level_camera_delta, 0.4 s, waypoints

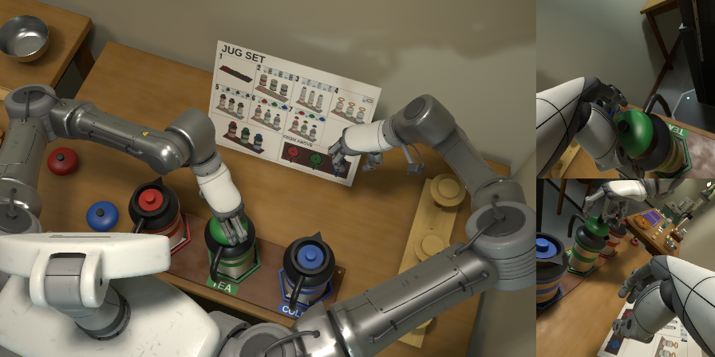R 182 1221 591, -1 100 0, -98 -1 18, 35, tips 14 25 134, 26 76 135, 7 76 135, -11 44 71. L -104 1257 483, 1 100 0, -56 0 83, 96, tips 10 5 133, 25 -107 135, 7 -107 135, -11 -43 71. Base. Camera 1528, 0 91 42, 100 0 0

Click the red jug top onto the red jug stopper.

R500500500500500500499t500500500i500499500m500500500r500500500 L431469540500513500501t500500500i500500500m500500500r500500500 B500500500
